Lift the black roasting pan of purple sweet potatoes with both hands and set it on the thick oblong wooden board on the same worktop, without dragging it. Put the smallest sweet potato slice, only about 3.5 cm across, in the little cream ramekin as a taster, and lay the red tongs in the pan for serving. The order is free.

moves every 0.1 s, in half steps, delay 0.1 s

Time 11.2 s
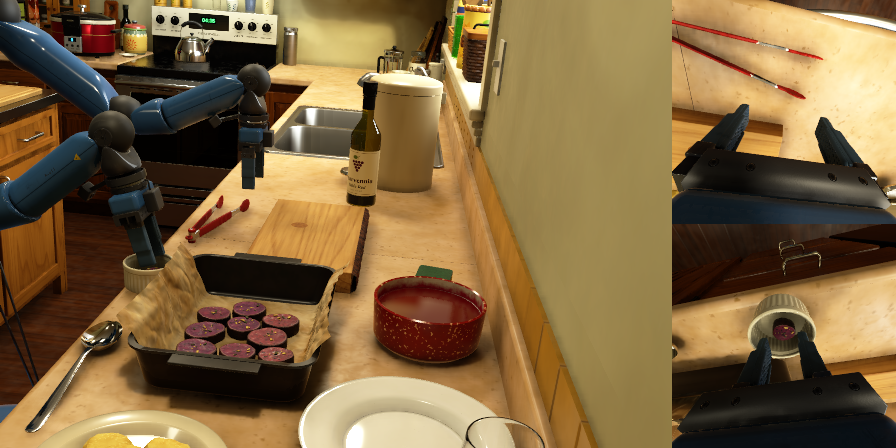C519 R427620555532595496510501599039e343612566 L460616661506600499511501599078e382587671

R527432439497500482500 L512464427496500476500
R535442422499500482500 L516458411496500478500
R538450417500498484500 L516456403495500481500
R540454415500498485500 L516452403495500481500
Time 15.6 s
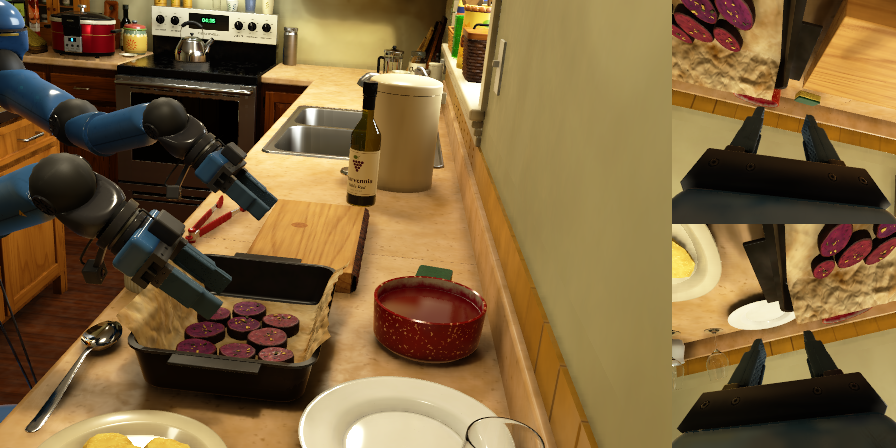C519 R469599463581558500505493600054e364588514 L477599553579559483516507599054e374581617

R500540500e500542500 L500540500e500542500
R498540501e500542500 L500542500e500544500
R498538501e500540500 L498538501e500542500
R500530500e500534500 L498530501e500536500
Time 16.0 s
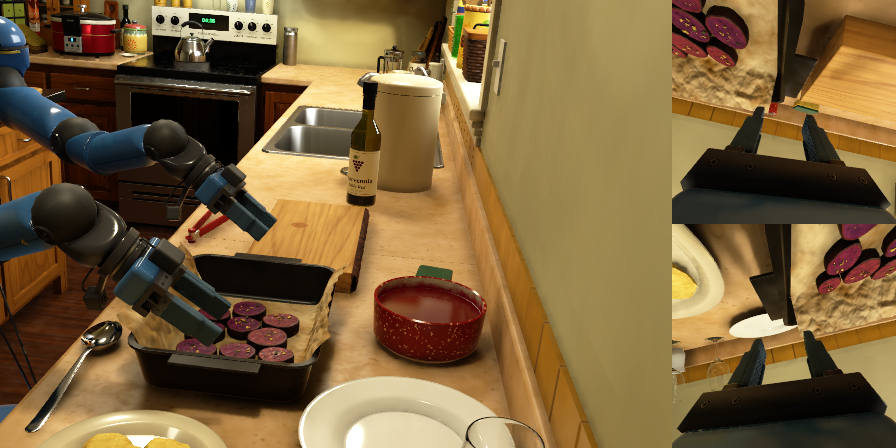C519 R469608463581558500505493600054e364597514 L477608553579559484516507599054e374590617

R500520500e502526499 L498520501e499526498
R498508501 L500508500
hold
hold
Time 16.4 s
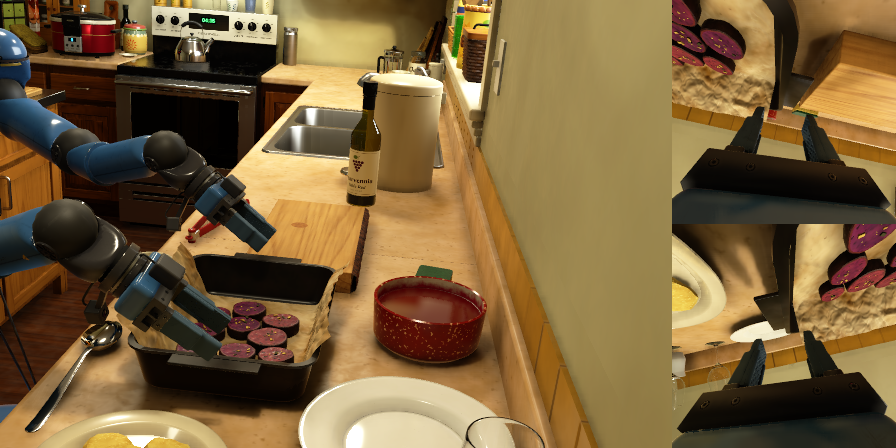C519 R469611463581558500505493600054e365600513 L477611553579559483516507599054e374593617

hold
hold
R502510501 L500510500
R502522501 L502520501
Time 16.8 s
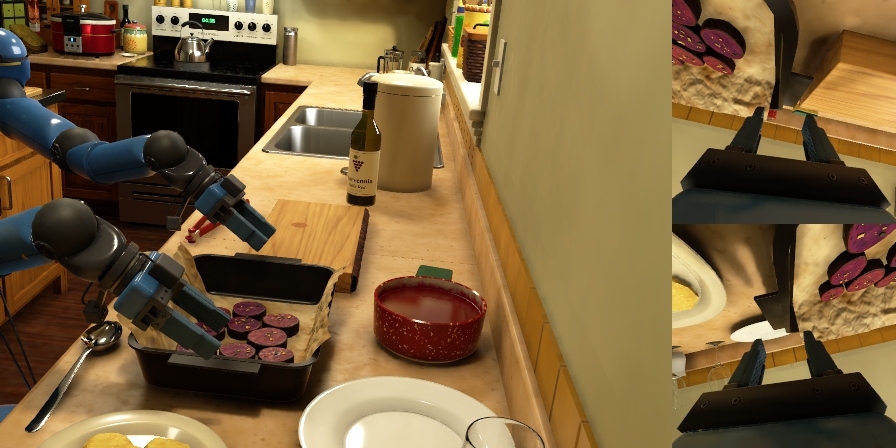C519 R469612463581558500505493600054e364601514 L477612553579559484516507599054e374594617

R504536501 L504534501
R504544501 L504544501
R504536501 L504538501
R502524499 L502526501
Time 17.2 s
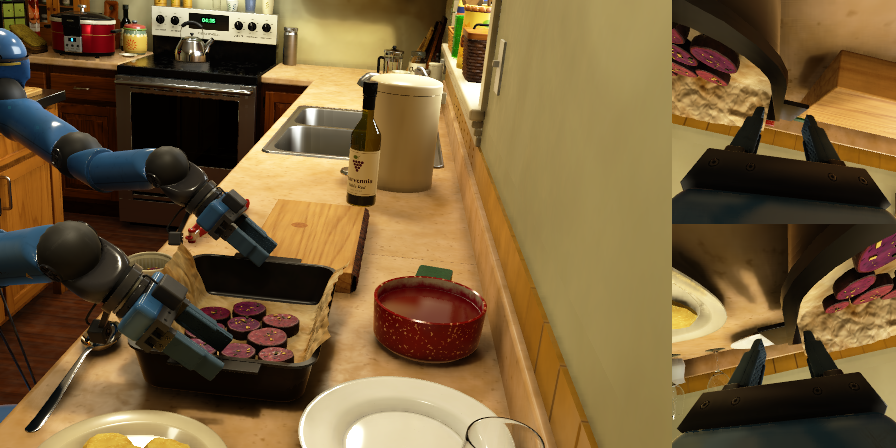C519 R470620463581558500505493600054e364604514 L478620553579559484515507599054e374596618

R500512500 L500510500
L498504501
hold
R500498500500500500460 L498500501500500500460
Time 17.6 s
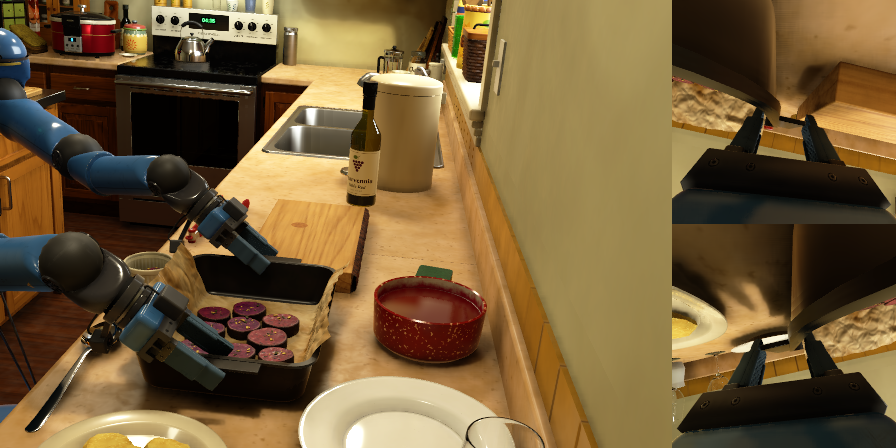C519 R470622463581558500505493600054e364604514 L478622553579559484515507599054e374597618

R500498500500500500460 L500498500500500500460
R501498502500500500460 L500498500500500500460
R499500502500500500466 L500498500500500500466
R497500497
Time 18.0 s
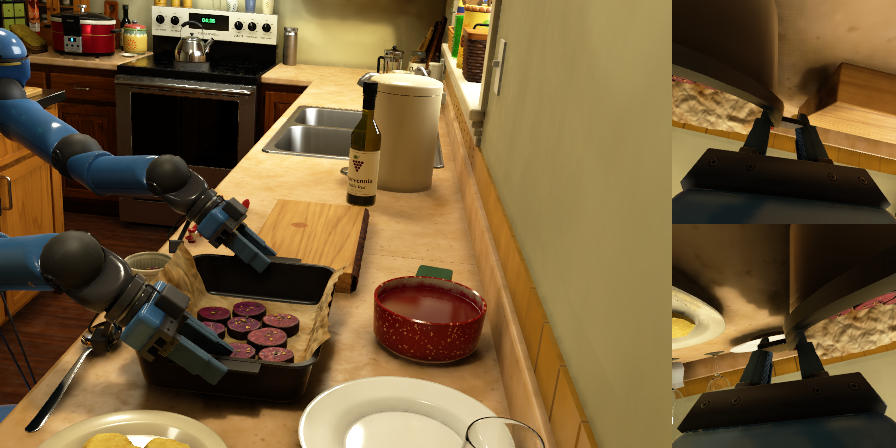C519 R471621463581558500505493600035e364605515 L478622553579559483516507599035e374596618

hold
hold
hold
hold
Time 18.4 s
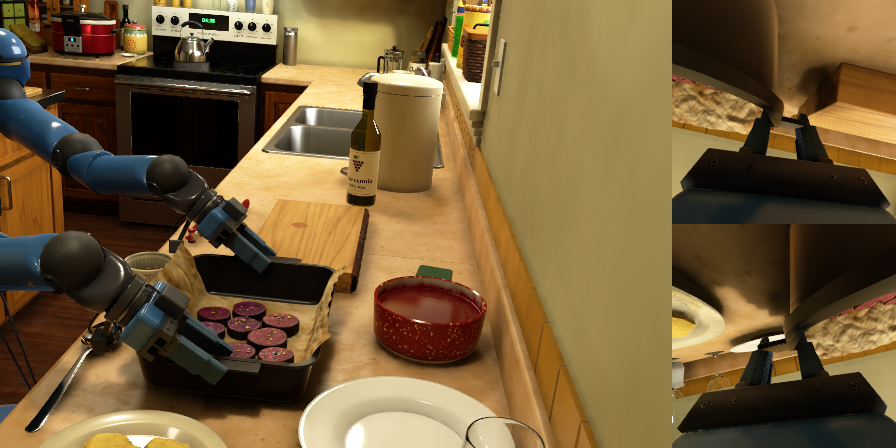C519 R471621463581558500505493600035e364604515 L478622553579559483516507599035e374596618

hold
R498496499 L501494504
R498490499 L501488504
R498476499 L501476504
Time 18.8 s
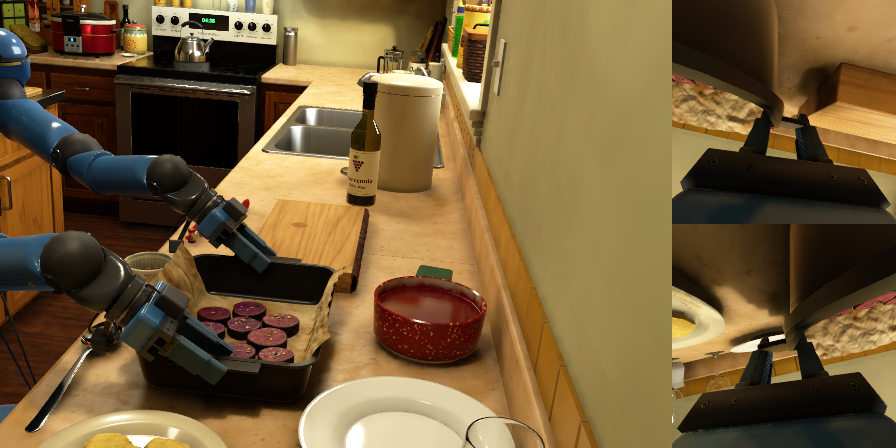C519 R471621463581559500505493600035e364605515 L478622553579559483516507599035e374596618

R498462499 L499462504
R496454499 L497456505
R496456499 L497458505499500498500
R495464497 L499466504
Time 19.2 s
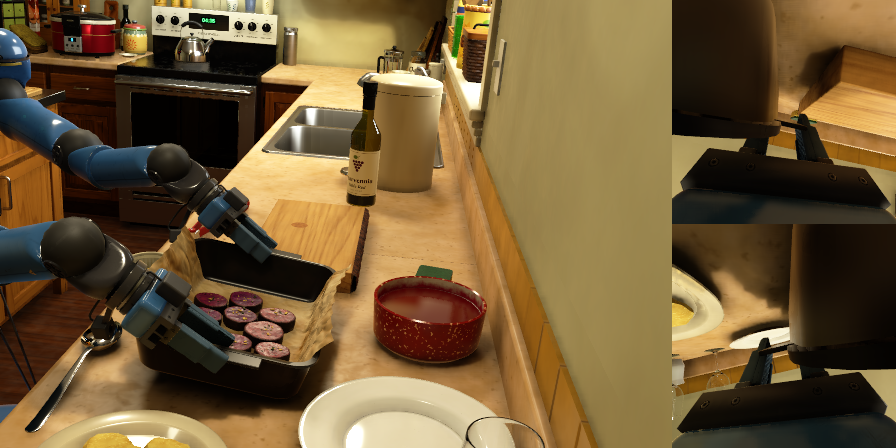C519 R471615463581559500505492600035e365601514 L478615553579559484515507599035e375593617

R495474497 L501476502
hold
L499488504
hold
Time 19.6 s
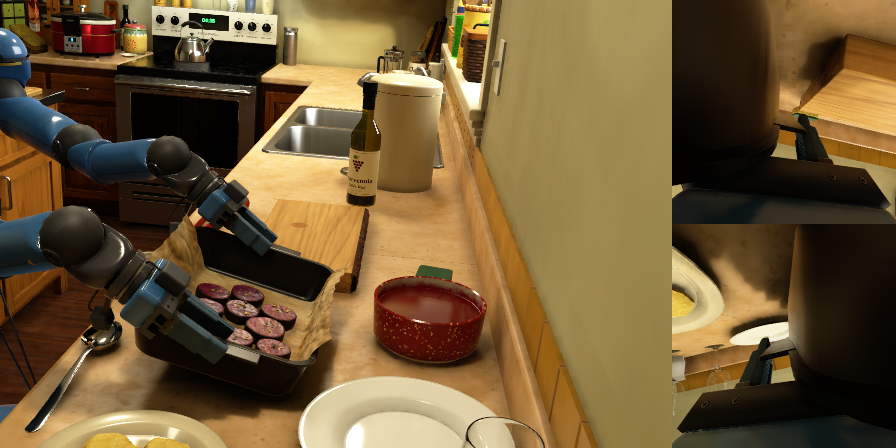C519 R471614463581559500505492600035e365600514 L478614552579559484515507599035e375591617

hold
R496486499
R496488499 L499490504
R496490499 L499494504
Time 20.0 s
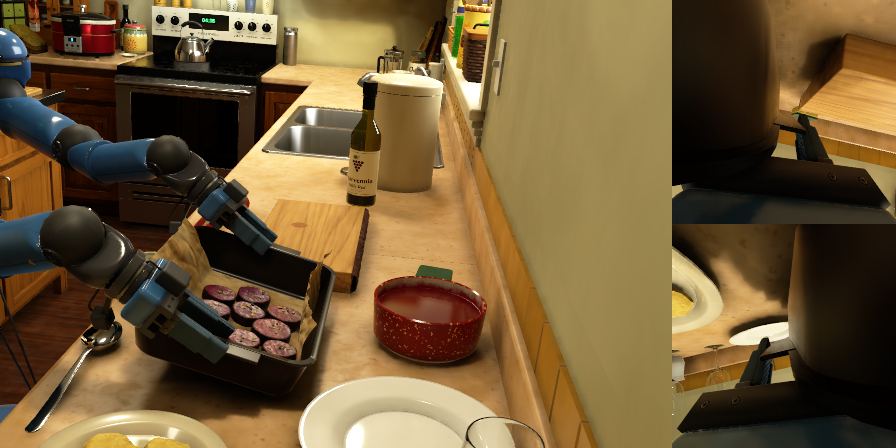C519 R471614463581559500505492600035e365600514 L478613553579559484515507599035e375591617

R494494500 L497498505
R490500501 L493502506
R487504499 L489506505
R485510500 L489512505
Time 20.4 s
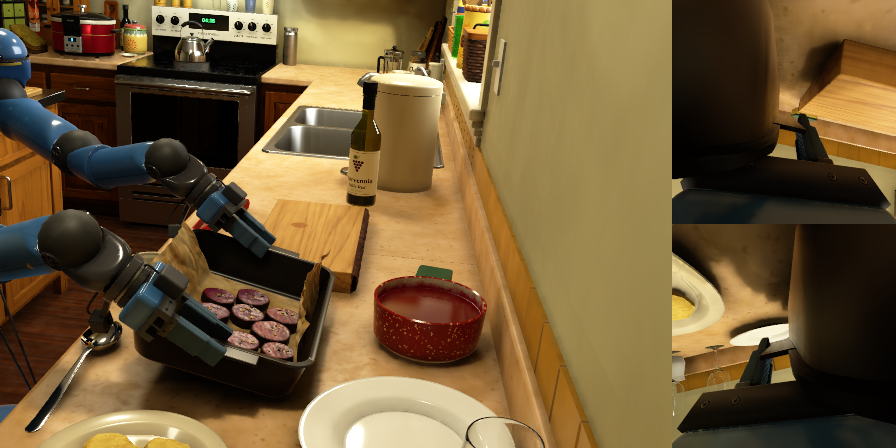C519 R470616463581559500505493600035e364603514 L477615553579559484515507599035e374596617

R487512499 L491514504
R487514499 L491516504
R487512499 L491514504
R488512501 L491512506
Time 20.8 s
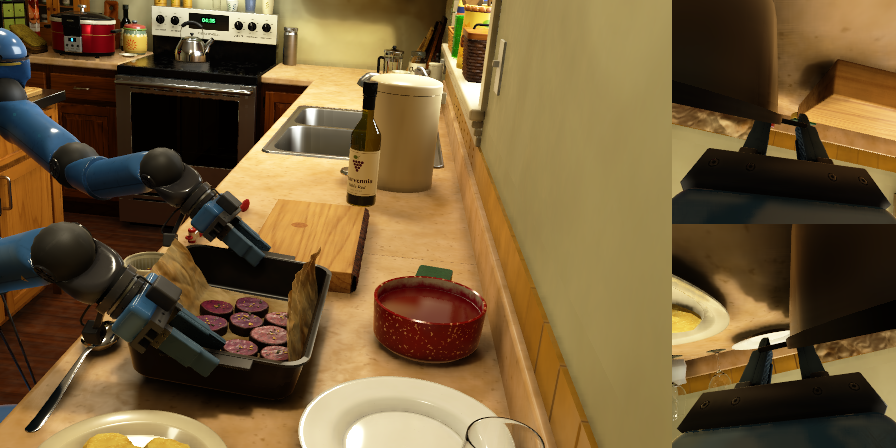C519 R467620463581559500505493600035e363609515 L475620553579559484515507599035e373602618

R490508501 L491508506
R492504500 L493504506
R494502500500500500511 L495502503500500500511
L499502502
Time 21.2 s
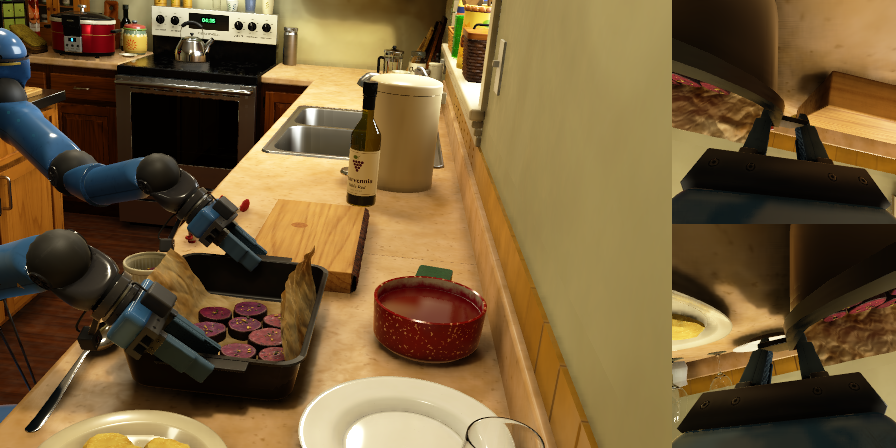C519 R466621464581558500504493600035e362611515 L473621553579559483515507599035e372605618

hold
hold
hold
hold
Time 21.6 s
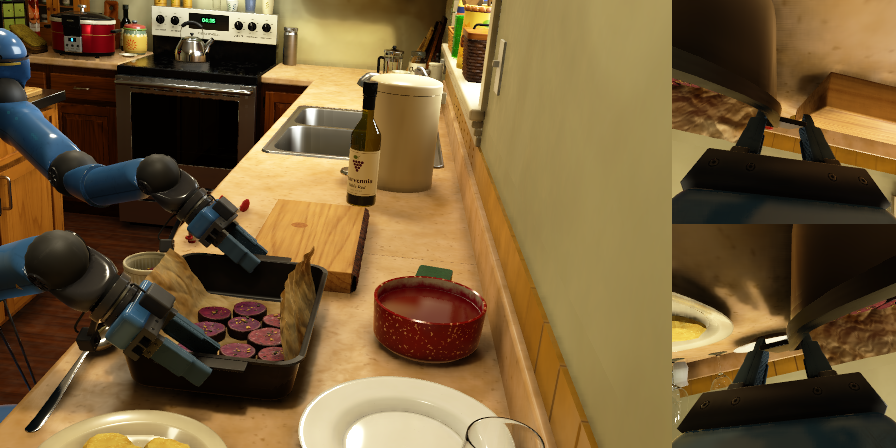C519 R466622463581558500505493600046e362611515 L474622553579559484515507599046e372606618

R500498500501502502500 L501498502500498500500
R502498499500502506500 L506494500500496500500
R504498501501502512500 L510492499501494502500
R506496500501504518500 L510492499499494502500
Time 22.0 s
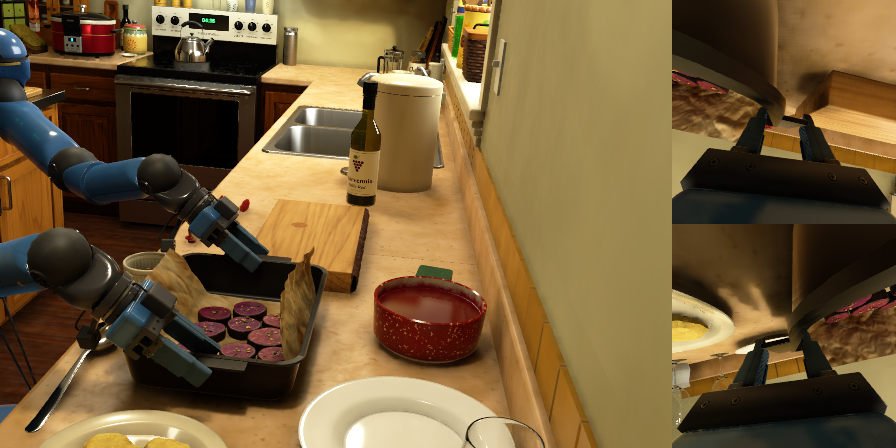C519 R466622463578562500506493600046e363607515 L475621553579559486513507599046e373601617

R506496498501504520500 L508494500501494502500
R502496499502504516500
R500498500501504510500 L500496500
hold
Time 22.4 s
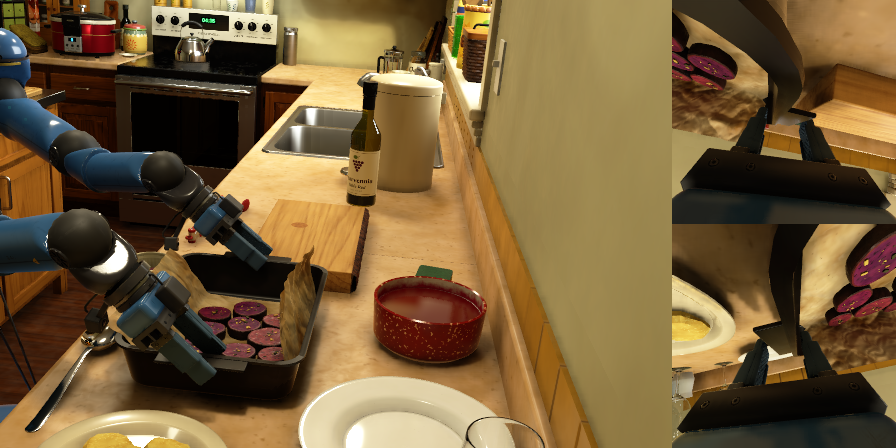C519 R467621463570571498510493599046e367597515 L476621553579560488510506599046e373594617

hold
hold
R500498500500500500466 L498500501500500500466
hold
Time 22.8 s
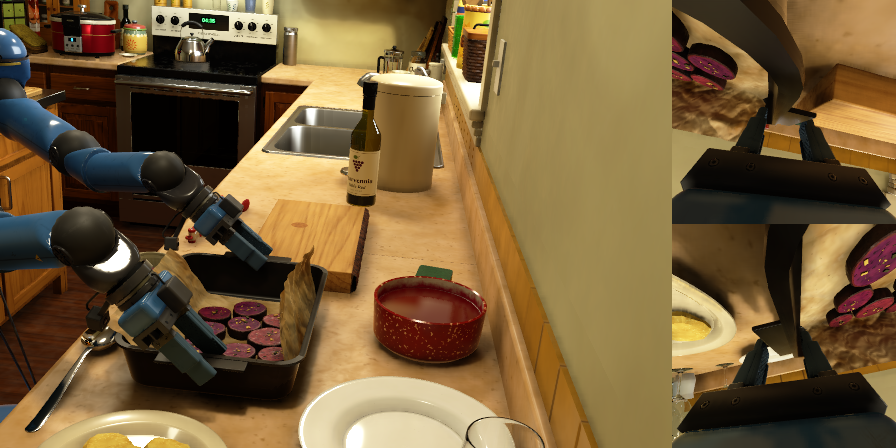C519 R467621463570572498510493599046e367596515 L476620553579560488510506599046e373595617

hold
L500498500
R498500499
hold
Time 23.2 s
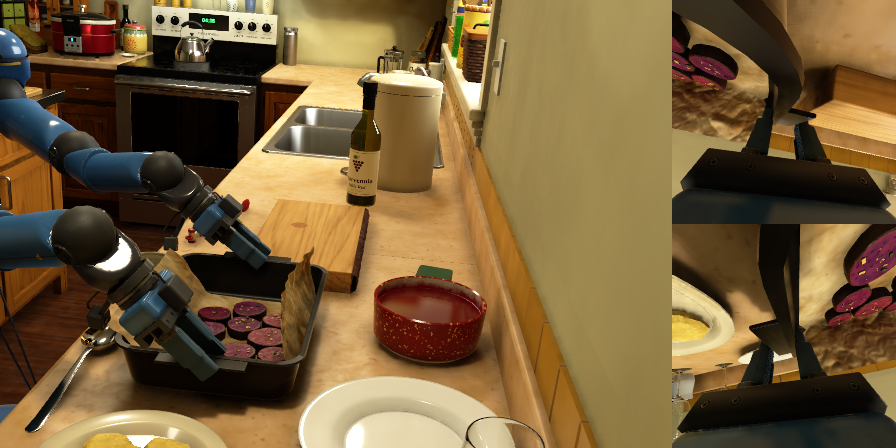C519 R468621463570571498510493599032e367596515 L476620553579560488510507599032e373595617

hold
hold
R499496498 L501494502
R499490498 L501488502
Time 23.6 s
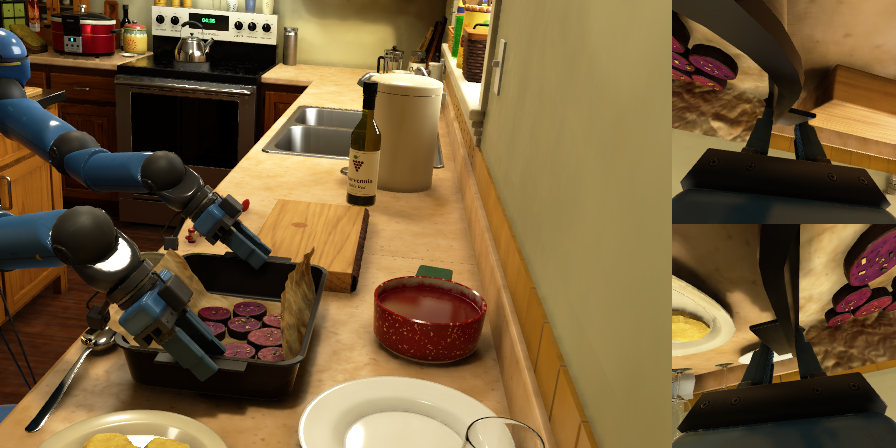C519 R468621463570571498510492599032e367596515 L476620553579560488510507599032e373595617

R499476498 L501476502
R498464499 L499462502
R496454501 L495456505
R494454502 L493456506
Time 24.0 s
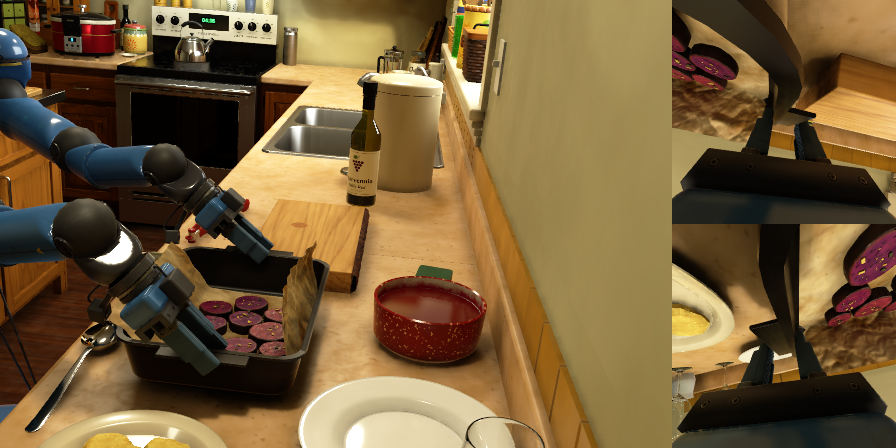C519 R468617463570572499510492599032e367592514 L476615553578561488510507599032e374592616

R494464500 L495468505
R498476499 L499478502
hold
hold
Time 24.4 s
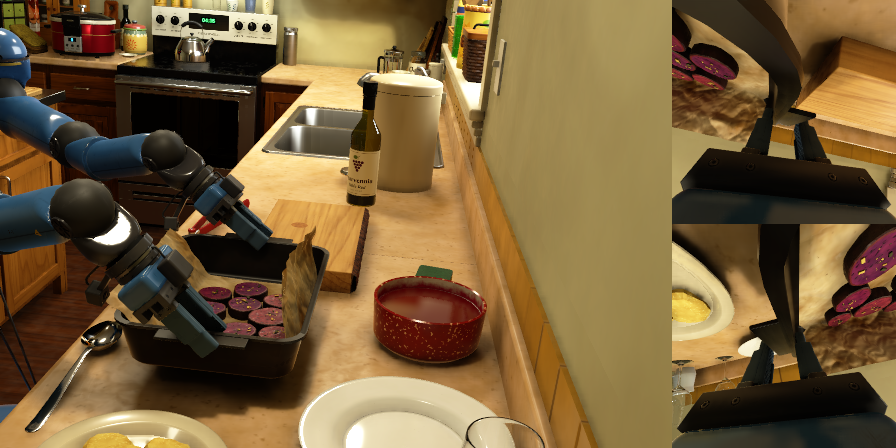C519 R468612463570572499511492599032e367590514 L476611553579561487510507599032e374589616

hold
hold
hold
R492484500495500489500 L491486504501500487500
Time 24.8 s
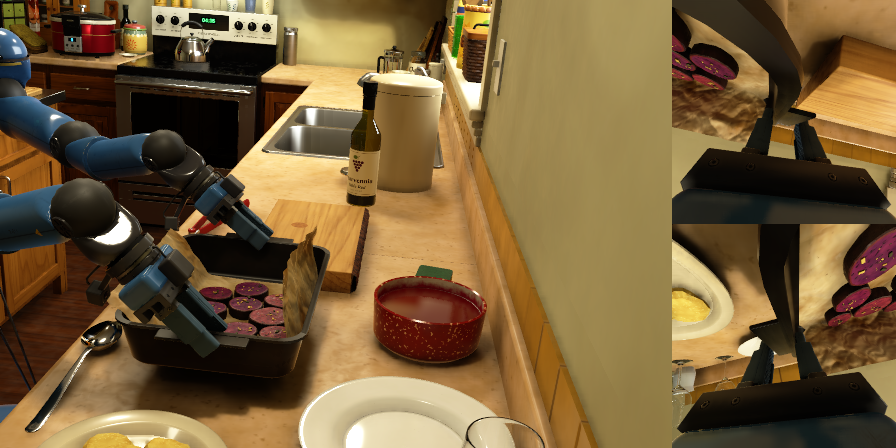C519 R468612463570572499510492599032e367590514 L476611553579560487510507599032e374589616

R485476500494500477500 L485478504498500476500
R481474499495500472500 L483474505499500471500
R484468500495500474500 L485468504499500473500
R488466501496500485500 L489468505500498484500
